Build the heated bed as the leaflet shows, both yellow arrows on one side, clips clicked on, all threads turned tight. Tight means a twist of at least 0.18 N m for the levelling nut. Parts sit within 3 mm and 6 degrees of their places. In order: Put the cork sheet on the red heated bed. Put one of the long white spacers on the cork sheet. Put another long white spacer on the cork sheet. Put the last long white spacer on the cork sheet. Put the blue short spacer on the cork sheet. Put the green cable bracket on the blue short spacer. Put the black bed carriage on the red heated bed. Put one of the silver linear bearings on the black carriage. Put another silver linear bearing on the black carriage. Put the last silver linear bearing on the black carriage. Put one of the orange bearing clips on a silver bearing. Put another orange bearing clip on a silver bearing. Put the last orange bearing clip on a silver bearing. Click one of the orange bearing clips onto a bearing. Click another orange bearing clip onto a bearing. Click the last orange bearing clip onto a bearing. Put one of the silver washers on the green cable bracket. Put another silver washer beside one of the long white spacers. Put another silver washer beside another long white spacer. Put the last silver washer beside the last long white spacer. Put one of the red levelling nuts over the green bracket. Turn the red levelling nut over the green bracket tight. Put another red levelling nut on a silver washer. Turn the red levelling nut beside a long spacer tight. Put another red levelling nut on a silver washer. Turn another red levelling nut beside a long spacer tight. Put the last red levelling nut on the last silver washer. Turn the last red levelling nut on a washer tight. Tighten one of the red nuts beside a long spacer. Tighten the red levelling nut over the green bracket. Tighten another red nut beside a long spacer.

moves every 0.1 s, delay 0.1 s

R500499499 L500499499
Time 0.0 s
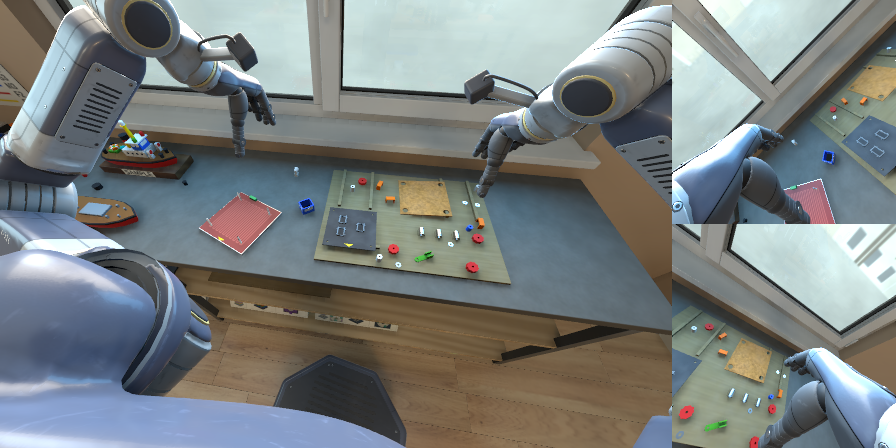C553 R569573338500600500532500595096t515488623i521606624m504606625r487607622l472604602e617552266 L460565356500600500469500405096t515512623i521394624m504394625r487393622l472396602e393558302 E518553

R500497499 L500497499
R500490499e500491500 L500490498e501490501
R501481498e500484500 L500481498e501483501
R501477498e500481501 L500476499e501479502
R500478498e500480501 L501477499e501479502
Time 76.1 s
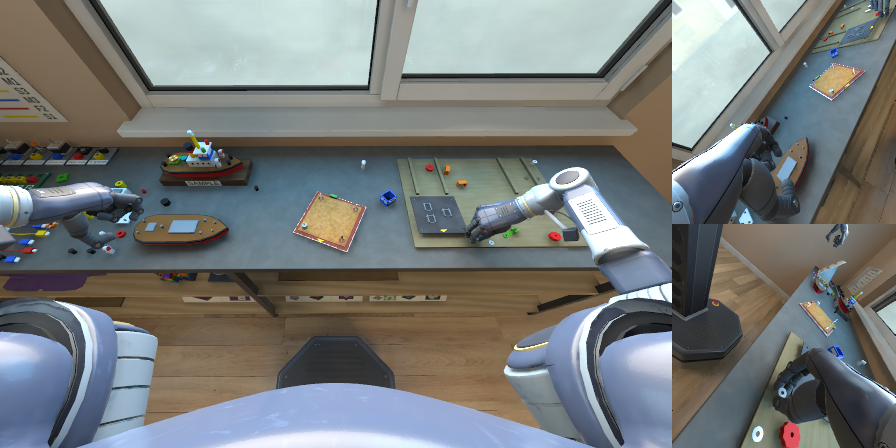C558 R603650334497600500400497499005t515536625i524557625m506557625r490541557l479540552e618587265 L395599310501600500452500412021t517478607i517428608m506457574r490460566l479461560e383592226 E500557

R500493499t502512496r500501499l500501500
R500481499i499494498m500494498r500501499l500501500e505490499
R497468500500502500500e508484497
R492457502500504500500
R480460505500506500500
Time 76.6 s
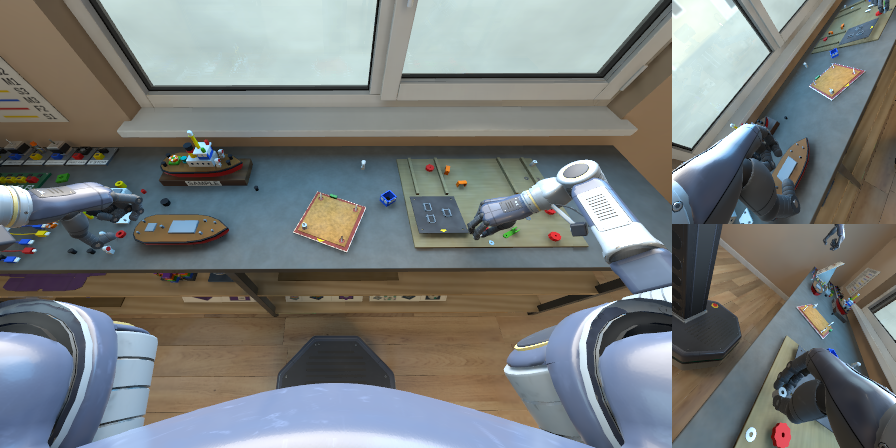C558 R602640334497600500400497501005t515537624i524557625m506557626r490543556l478542551e620582263 L395599310501600500452500412021t517478607i517428608m506457574r490460566l479461560e383592226 E500557

R464476510500507500500
R453490514500508500500e497503507
R448497516500508501500e496503511
R448499516500508501500
R449500516500508500500
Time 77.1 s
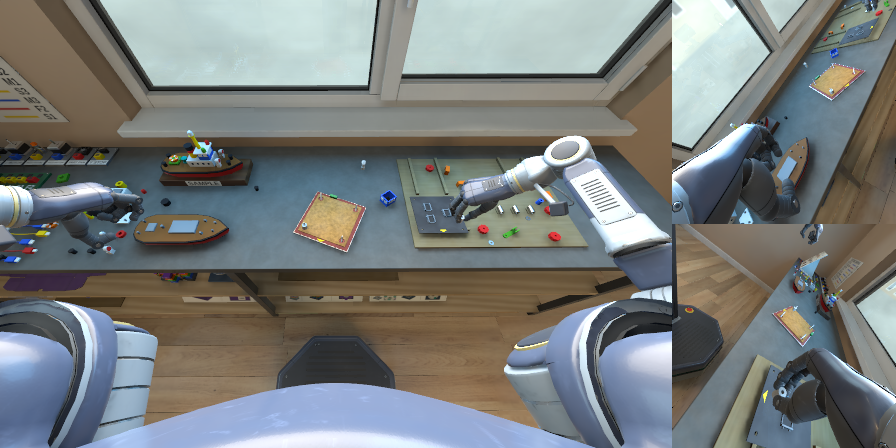C558 R583631341498600500401498513005t515537624i524557625m506557626r490543556l478542551e620582265 L395599310501600500452500412021t517478607i517428608m506457574r490460566l479461560e383592226 E500557

R449500516501507500500e491504519
R448500515501507501500e491501521
R449499515501508501500
R450499515500508500500
R449500515500508500500e484498528
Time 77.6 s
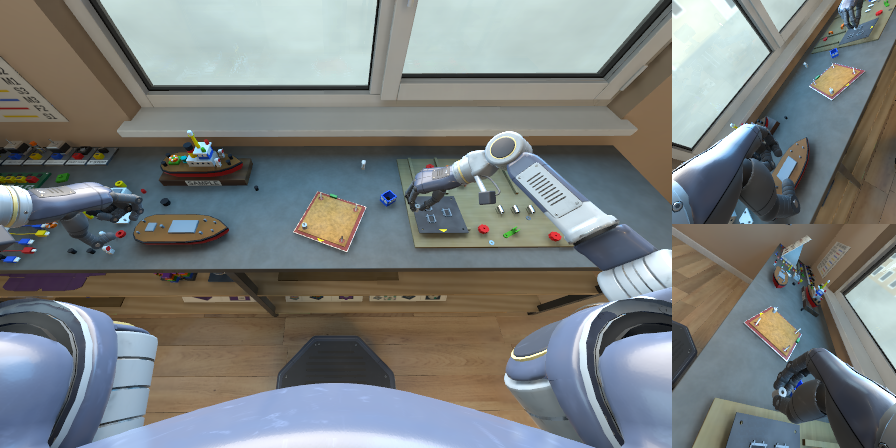C558 R552631351497600501404497529005t515537624i524557625m506557626r490543556l478542551e613583279 L395599310501600500452500412021t517478607i517428608m506457574r490460566l479461560e383591226 E500557

R449500515501508500500e482496530
R449499516501508500500e480496530
R449500516501508500500e476496531
R455506514501508500500e476498527
R465516510500507501500e479504519
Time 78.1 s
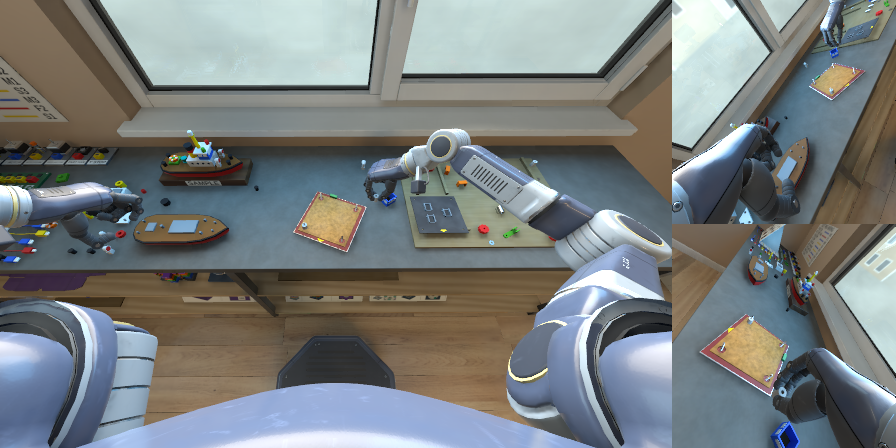C558 R524632359498600501409498542005t515537624i524557625m506557626r490543556l478542551e602581296 L395599310501600500452500412021t517478607i517428608m506457574r490460566l479461560e384592226 E500557

R478521506500506501500
R491520502501504500500
R499514500i498493497
R502506499
hold
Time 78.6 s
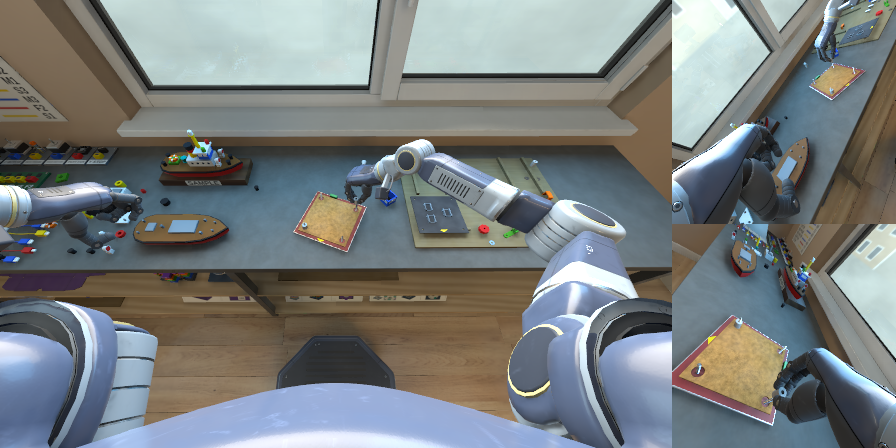C558 R516641362498600501413498549005t515537624i524557625m506557626r490543556l478542551e597585298 L395599310501600500452500412021t517478607i517428608m506457574r490460566l479461560e384591226 E500557

hold
hold
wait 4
R502501498502500499500
R503503498504500499500
R502503498503500499500
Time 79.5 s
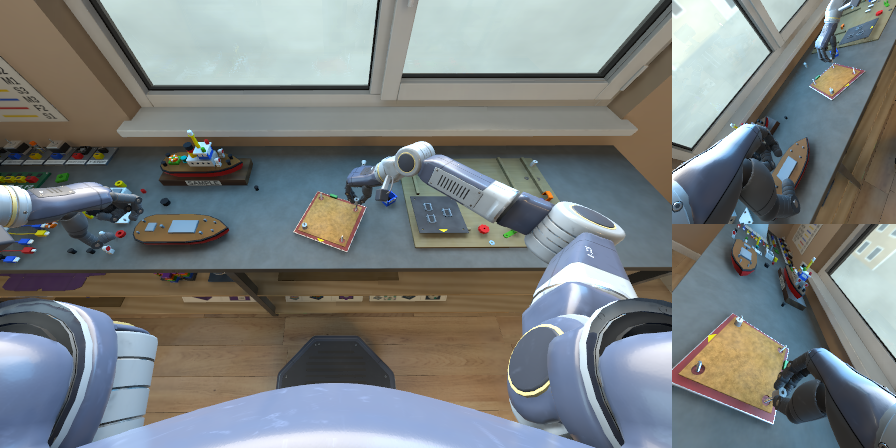C558 R516641362499600503413497549005t515537625i524557625m506557626r490543556l478542551e598585297 L395599310501600500452500412021t517478607i517428608m506457574r490460566l479461560e384591226 E500557

R501503498
R500504499
R501504499
R501502499
hold
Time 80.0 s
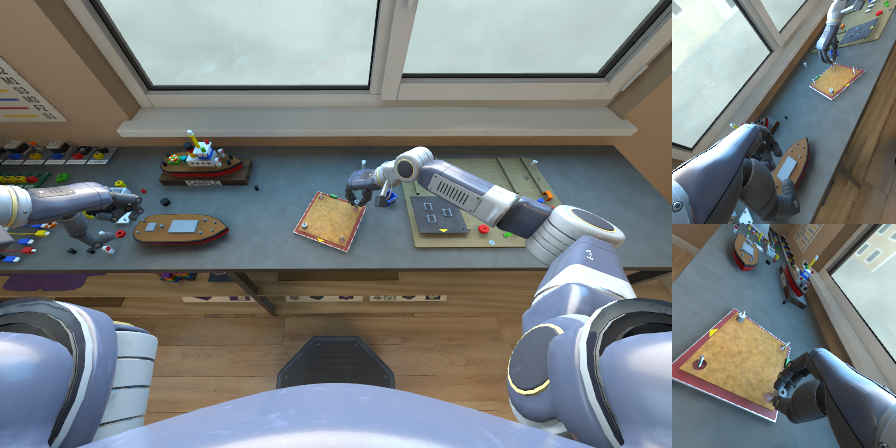C558 R516643362500600505413497549005t515537625i524557625m506557626r490543556l478542551e598586296 L395599310501600500452500412021t517478607i517428608m506457574r490460566l479461560e384591226 E500557

hold
R500507499
R499514500
R499515499e496505500
R500512499t501509497i499495498m500495498
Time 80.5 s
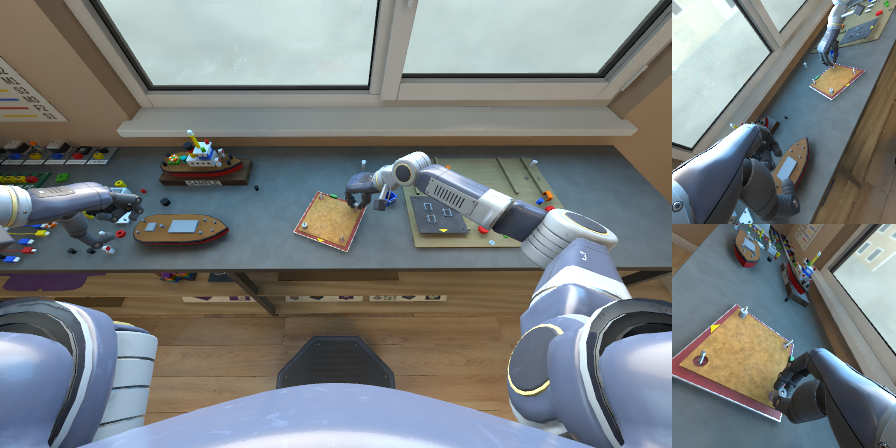C558 R516648362500600505413497549005t515536625i524556625m506557626r490543556l478542551e597588296 L395599310501600500452500412021t517478607i517428608m506457574r490460566l479461560e384591226 E500557

R500507499t500503499i500499499m500499499
Rt500499500i500501500m500501500
Rt500499500i500503500m500503500
Rt500497500i500504500m500504500
Rt500496500i500505500m500505500
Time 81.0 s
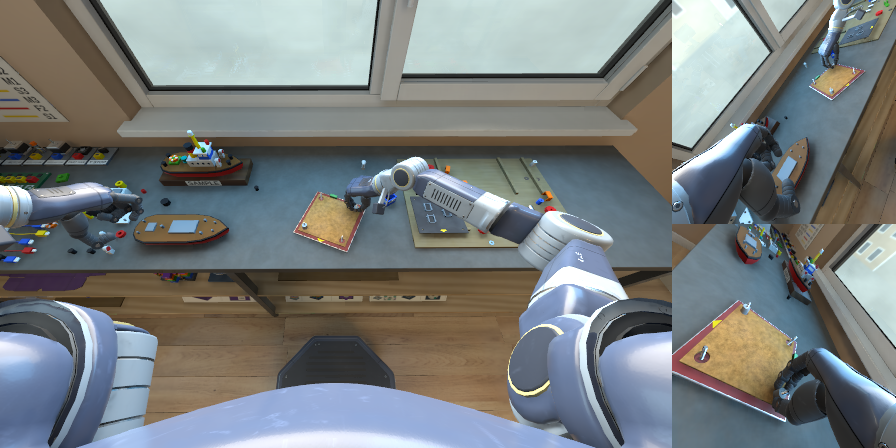C558 R516650362500600505413497549010t515534625i524559625m505560626r490543556l478542551e596589296 L395599310501600500452500412021t517478607i517428608m506457574r490460566l479461560e384592226 E500557

Rt500493500i500506501m500506500r500499504l501498504
Rt500495500r500499503l500499503
Rm501503500r500498507l501498506
Rm501501500r500499504l500500503
Rl500500503
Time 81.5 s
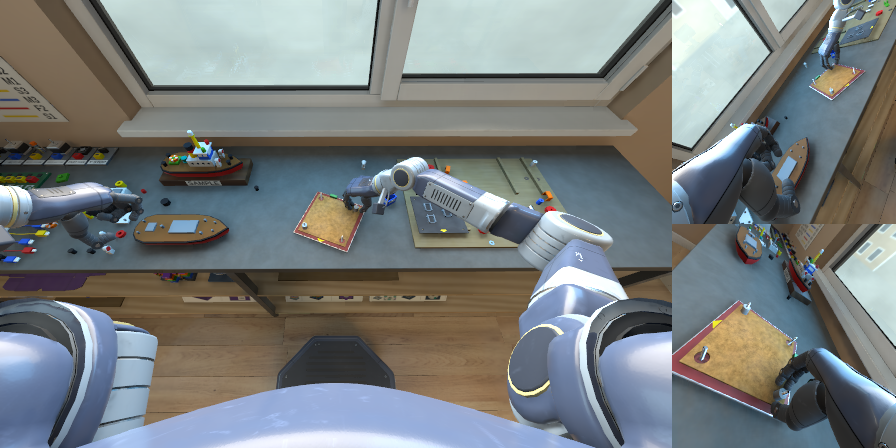C558 R516650362500600505413497549022t515528625i524565625m506566626r490541561l478540556e596589296 L395599310501600500452500412021t517478607i517428608m506457574r490460566l479461560e384592226 E500557

Rr500500502l500500502
Rr500500502
Rt500501500r500500502
Rr500500502l501500501
R501498499
R501491499
R500482499
R500472499
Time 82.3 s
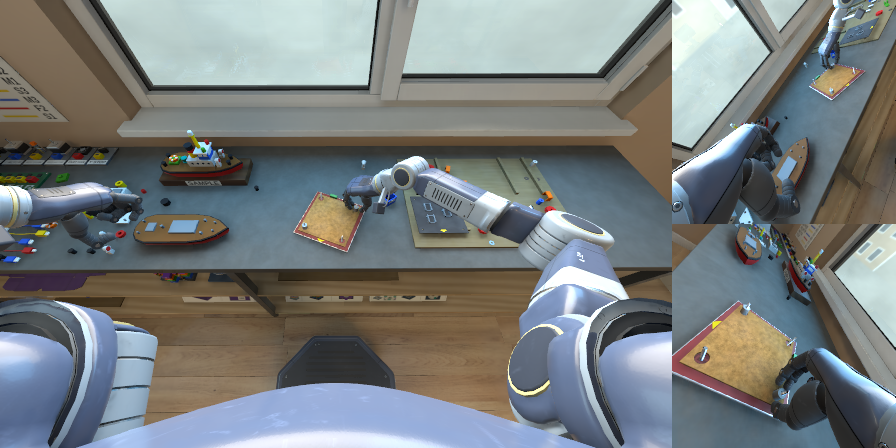C558 R516649362500600505413497549021t515529625i524565625m506566626r490541565l479540559e597588296 L395599310501600500452500412021t517478607i517428608m506457574r490460566l479461560e384592226 E500557

R501466499e505482505
R501468499e505482505
R501475499e503487504
R501486499
hold
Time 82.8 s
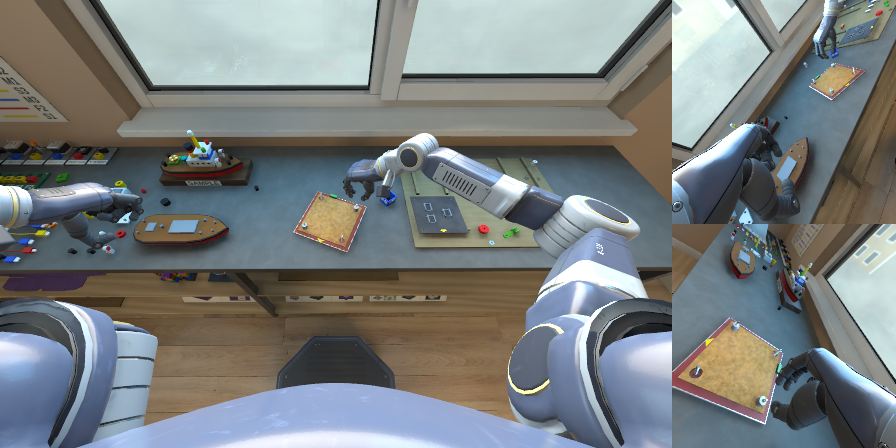C558 R516633362500600506413497549021t515529625i524565625m506566626r490541566l479540559e599580298 L395599310501600500452500412021t517478607i517428608m506457574r490460566l479461560e384592226 E500557

hold
hold
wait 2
B501495500
B502486500
B503475500
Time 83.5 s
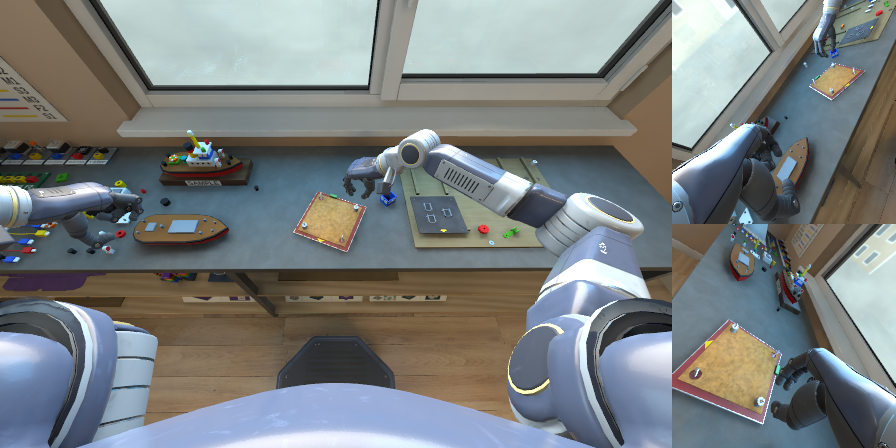C558 R516632362500600505413497549021t515529625i524565625m506566626r490541566l479540559e602580299 L395599310501600500452501412021t517478607i517428608m506457574r490460566l479461560e386592226 E500557

L506497499500500501500 B504466500
L505497499 B506457501
B507450501
B508444501
B508439501
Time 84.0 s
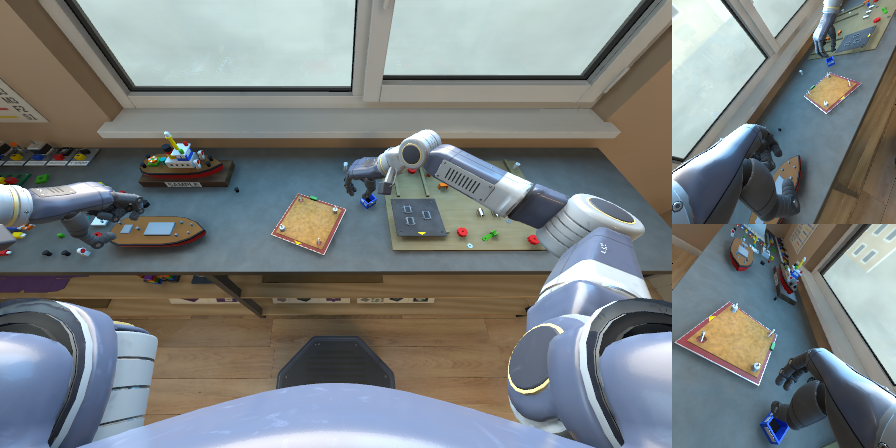C558 R517632362500600505413497549021t515529625i524565625m506566626r490541566l479540559e603580299 L395599310500600500452500412021t517478607i517428608m506457574r490460566l479461560e387591226 E500557

B509436501
B509434500
B509433500
B509434501
B509437501
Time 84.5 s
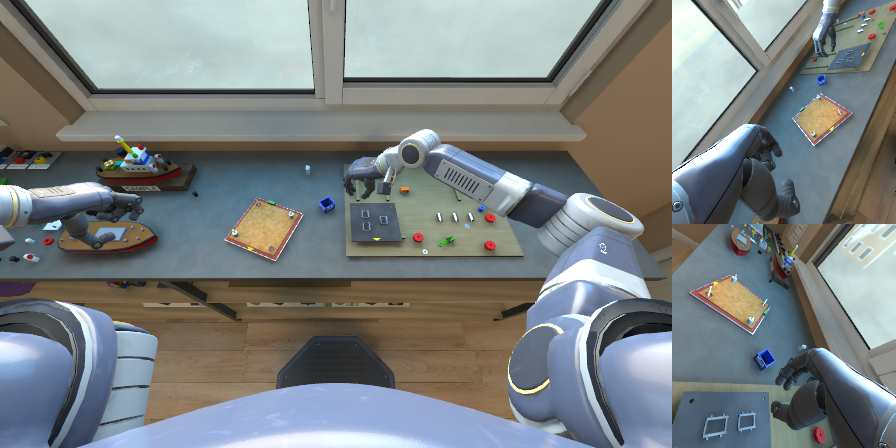C558 R516632362499600505413497549021t515529625i524565625m506566626r490541566l479540559e603580299 L395599310500600500452500412021t517478607i517428608m506457574r490460566l479461560e387591226 E500557

B508441501
B507447501
B507454501
B506462500
B504470500
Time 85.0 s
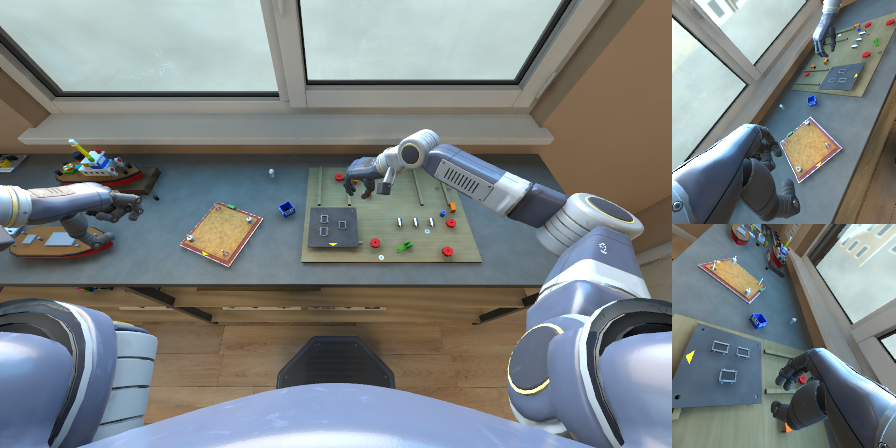C558 R516632362499600505413497549021t515529625i524565625m506566626r490541566l479540559e598580298 L394599310500600500452500412021t517478607i517428608m506457574r490460566l479461560e383591226 E500557

B502480500
B501490500
hold
hold
hold
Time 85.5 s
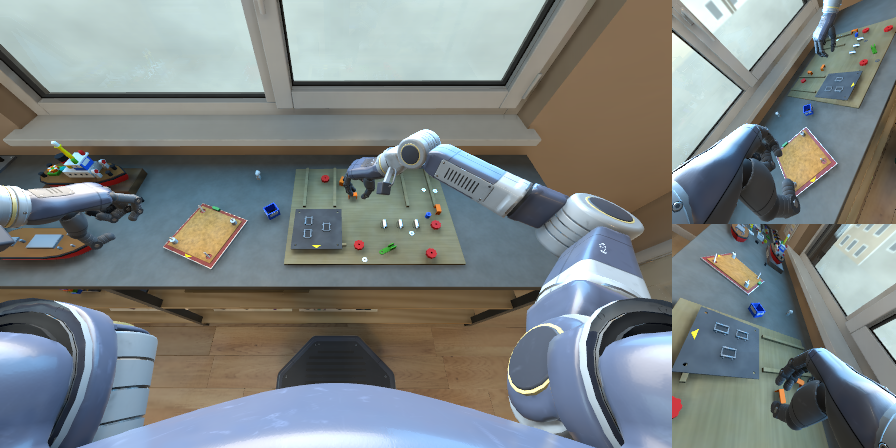C558 R516632362499600505413497549021t515529625i524565625m506566626r490541566l479540559e599580298 L395599310500600500452500412021t517478607i517428608m506457574r490460566l479461560e383591226 E500557

hold
hold
hold
hold
hold
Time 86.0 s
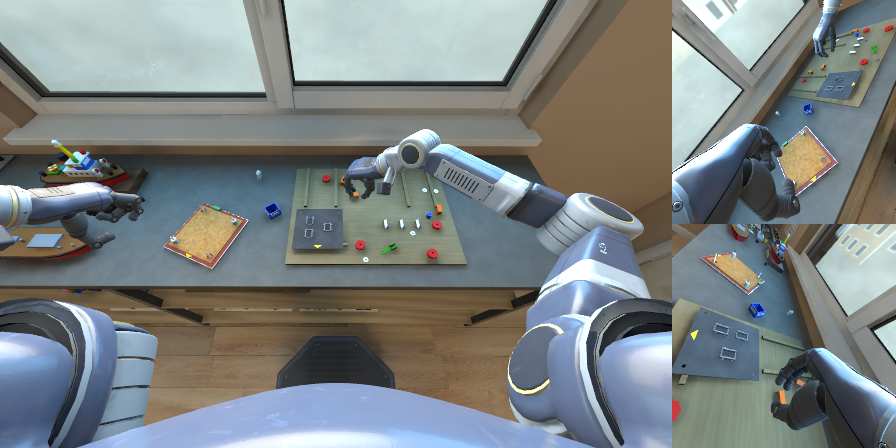C558 R516632362499600505413497549021t515529625i524565625m506566626r490541566l479540559e599580298 L395599310500600500452500412021t517478607i517428608m506457574r490460566l479461560e383591226 E500557

R511499505500507500500
R523499511500513500500t500499500i500501500m500501500
R535500517499516501500
R543500521499517501500e512496490
R547499523500517501500
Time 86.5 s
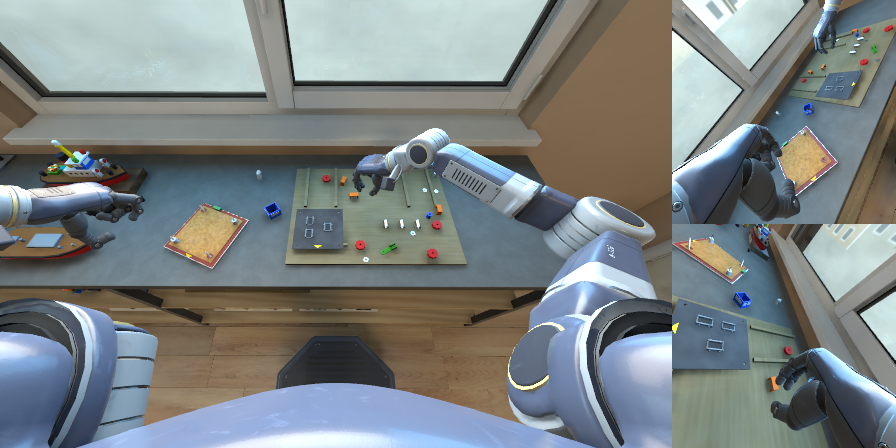C558 R527632368500600504424497565023t515528625i524566625m507566626r490541566l479540559e604579294 L395599310501600500452500412021t517478607i517428608m506457574r490460566l479461560e384591226 E500557

R547499524500517500500
R547499524500517500500
R547499524500517500500e505496496
R547499524500518500500e504494498
R547499524500517500500e501495501
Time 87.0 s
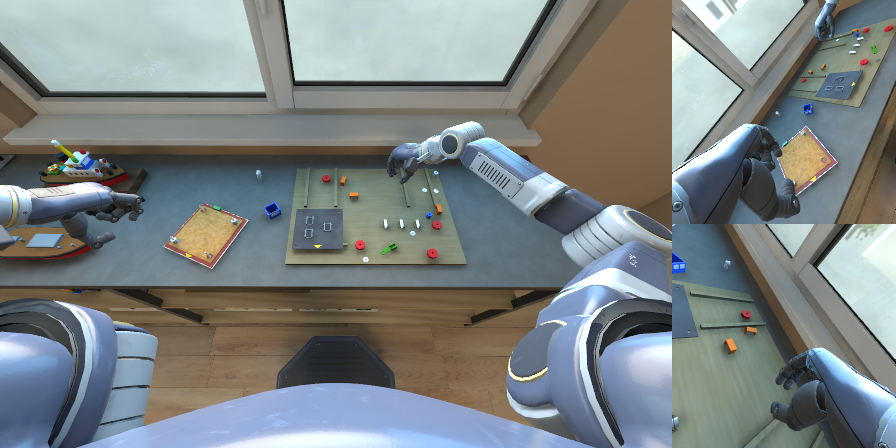C558 R553632381500600504449497586023t515528625i524566626m507567626r490541566l479540559e607578291 L395599310500600500452500412021t517478607i517428608m506457574r490460566l479461560e383591226 E500557

R547499523500517501500e499497503
R546499523500517501500e497497505
R546500523500517500500e495496507
R545502523500517500500e493495509
R538510519501517500500
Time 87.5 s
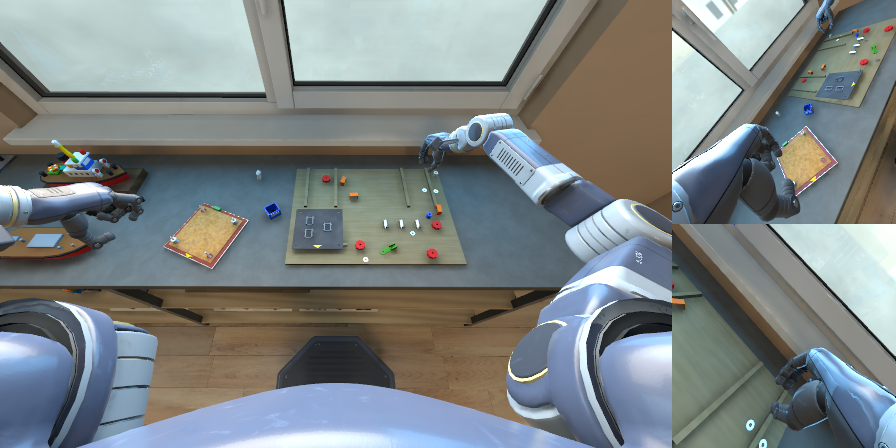C558 R578633395500600503479497598023t515528625i524566626m507567626r490541566l479540559e606576294 L395599310500600500452500412021t517478607i517428608m506457574r490460566l479461560e383592226 E500557

R528518514501516500500
R515520507500511500500
R505517502500506500500
R501510499
hold
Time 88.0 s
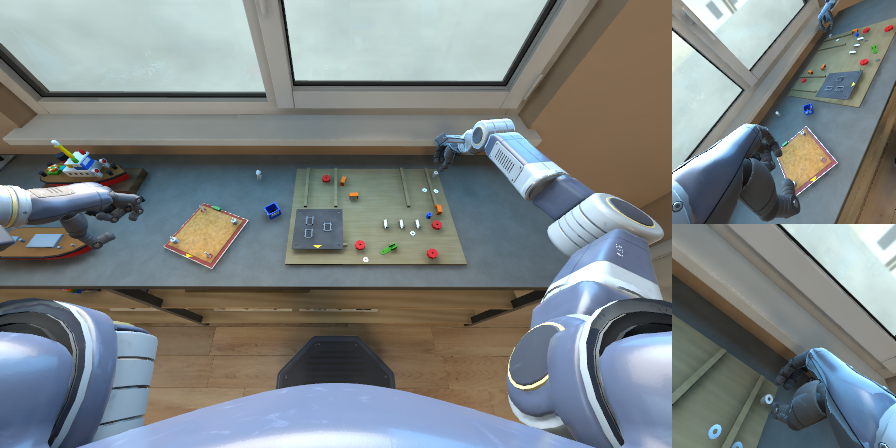C558 R589641400500600503500497600023t515528625i524566626m507567626r490541566l479540559e602578296 L395599310500600500452500412021t517478607i517428608m506457574r490460566l479461560e383591225 E500557

hold
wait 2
R499499499
hold
hold
R500499499
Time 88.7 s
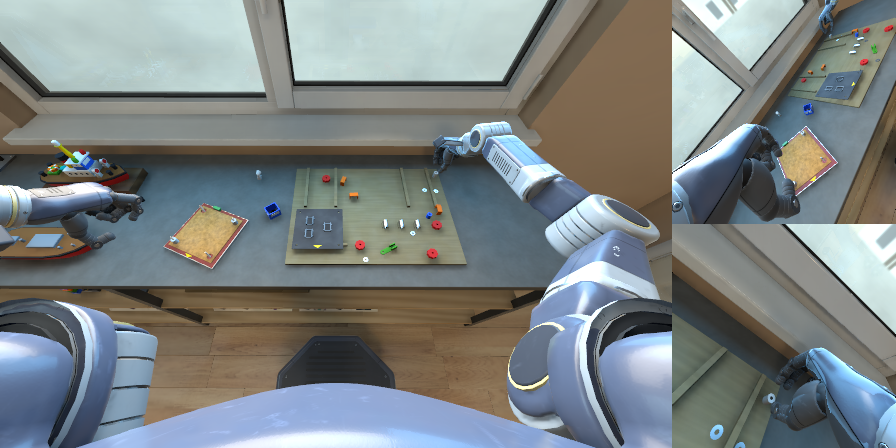C558 R588641400500600503500497600023t515528625i524566626m507567626r490541566l479540559e602579296 L395599310500600500452500412021t517478607i517428608m506457574r490460566l479461560e383591226 E500557

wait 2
R500509499
R500519499
R500521498
R500515499
R500508499
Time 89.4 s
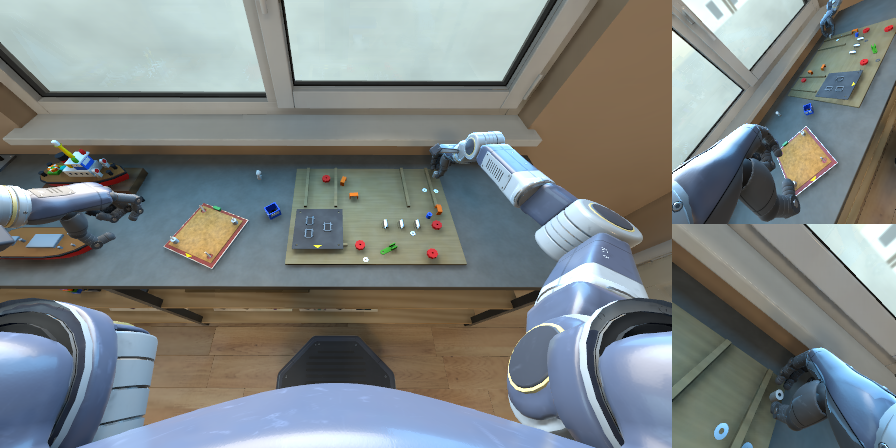C558 R588649400500600503500497600023t515528625i524566626m507567626r490541566l479540559e599583297 L395599310500600500452500412021t517478607i517428608m506457574r490460566l479461560e383591226 E500557

hold
hold
Rt500505500i500495500m500495500
Rt500506500m500494500
Rt500506500i500494500m500494500
Rt500506500i500494500m500494500
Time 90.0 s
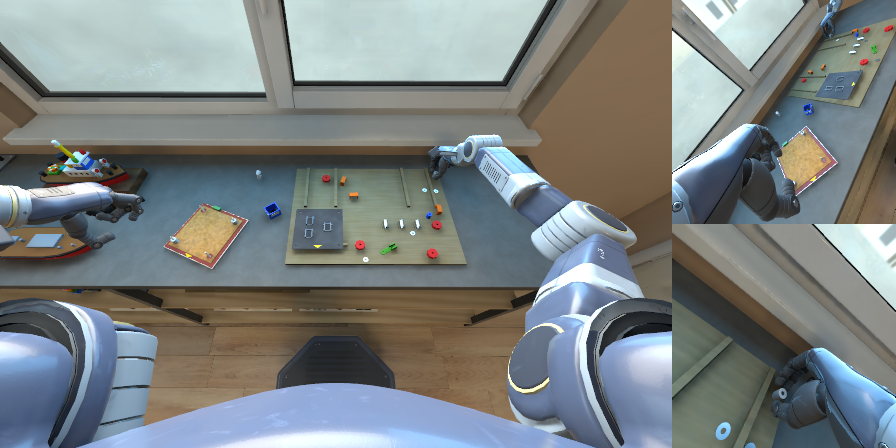C558 R588650400500600503500497600016t515531625i524562626m507563626r490541566l479540559e599583297 L395599310500600500452500412021t517478607i517428608m506457574r490460566l479461560e383591226 E500557

Rt500506500i500494500m500494500
Rt500504500i500494500m500496500
Rt500503499i499498499m500498499
Rt501508497i499497498m499496497
Rt501512496i498496498m499495497r500500497l500500498
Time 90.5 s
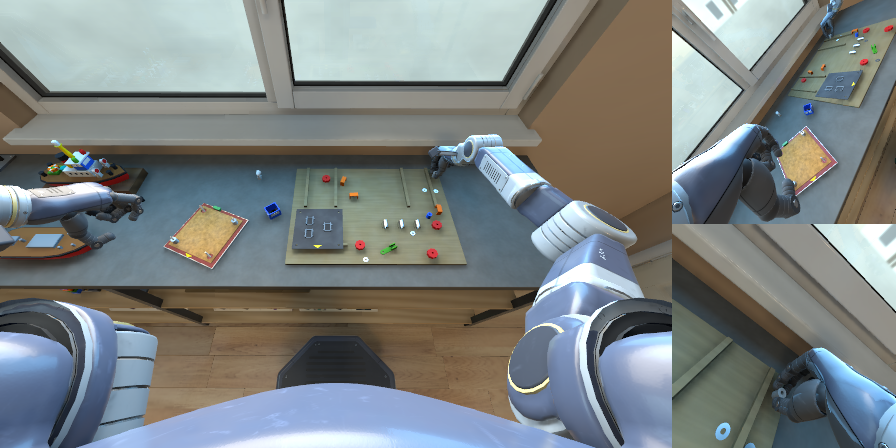C558 R588650400500600503500497600007t515535625i524556626m507558626r490541566l479540559e599583297 L395599310500600500452500412021t517478607i517428608m506457574r490460566l479461560e383591226 E500557

Rt502514495i499494498m499494497
Rr500500497l501500497
Rt501512496r500500497
Rt501509497l501501498
Rt500507498i498495498m501496499r500500497l500500498
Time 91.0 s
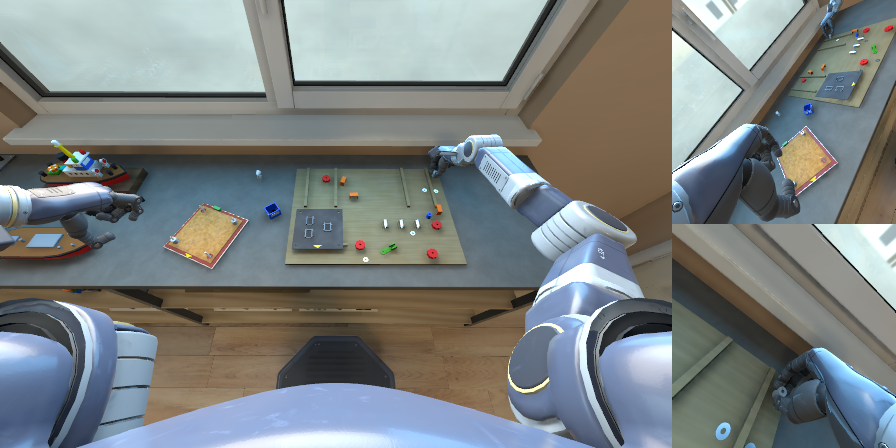C558 R588650400500600503500497600005t515537624i525557626m506557625r490541562l479540556e599583297 L395599310500600500452500412021t517478607i517428608m506457574r490460566l479461560e383591226 E500557

Rl500500498
R500497499r500501497l500500498
R500490499l500501498
R501480499e506489500
R501470498e509484499
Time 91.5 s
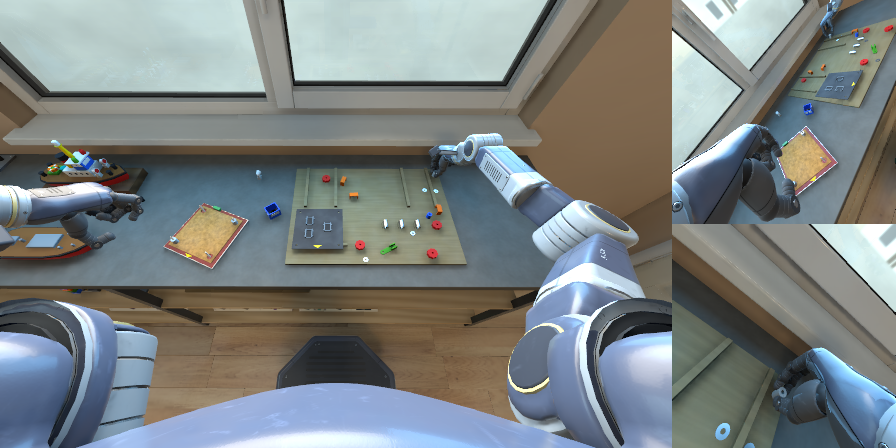C558 R588647400500600503500497600006t515536624i524557625m507557626r490541558l479541553e601581296 L395599310500600500452500412021t517478607i517428608m506457574r490460566l479461560e383591226 E500557

R500464498r499501499l500501499e509482499
R500466499e506484500
R500473499e504488499
R500485499e502493499
hold
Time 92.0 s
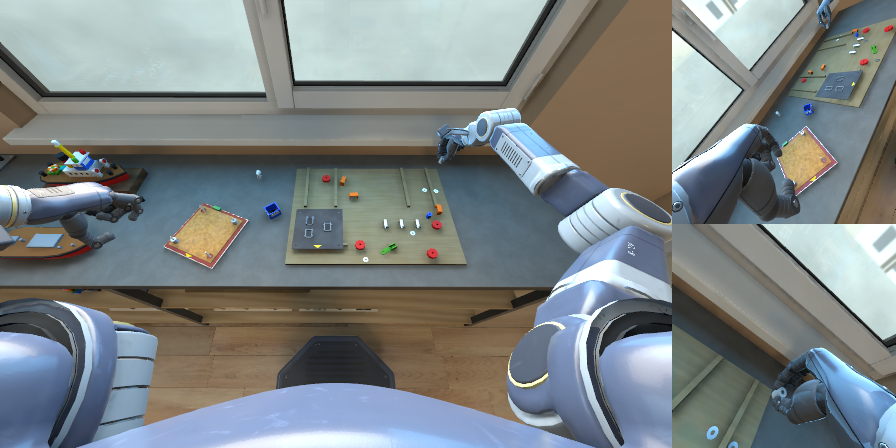C558 R588631400500600503500497600006t515536624i524557625m507557626r490542557l478542552e604573296 L395599310500600500452500412021t517478607i517428608m506457574r490460566l479461560e383591226 E500557

hold
hold
R500499499
B499504500
B497515500
B495530500
